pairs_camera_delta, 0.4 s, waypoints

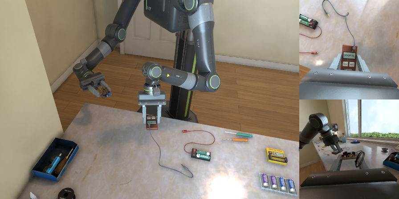R -205 -34 1024, 63 51 -59, -78 37 -50, 45. L 8 86 973, -1 96 28, -100 1 -9, 47. Camera 754, 3 -78 -63

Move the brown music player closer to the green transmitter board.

R: position x=+0 y=+0 z=+0 grip=-10 | L: position x=-37 y=-14 z=+48 rotation rx=+0.2 ry=-1.9 rz=-1.5 grip=-10
